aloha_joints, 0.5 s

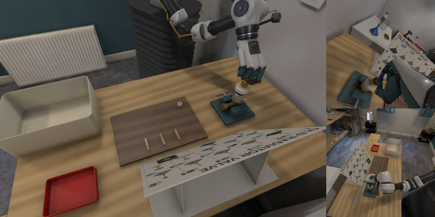R joints 48 1 84 -21 -94 28, 624 -304 176, 3 -2 -100, 81 -59 4, 3, tips 17 33 107, 18 58 109, 7 45 63, -11 42 56, -22 42 51. Torso joints 301. Base. Camera 703 -825 584, -41 45 -79, 75 67 -1
[0.831, 0.024, 1.462, -0.361, -1.634, 0.484, 0.03, 0.017, 0.033, 0.107, 0.018, 0.058, 0.109, 0.007, 0.045, 0.063, -0.011, 0.042, 0.056, -0.022, 0.042, 0.051, 0.301, 0.000, 0.000, 0.000]

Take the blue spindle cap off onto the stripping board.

[0.858, 0.042, 1.484, -0.345, -1.679, 0.464, 0.00, 0.020, 0.045, 0.099, 0.021, 0.045, 0.101, 0.007, 0.046, 0.062, -0.011, 0.043, 0.055, -0.022, 0.042, 0.050, 0.301, 0.000, 0.000, 0.000]
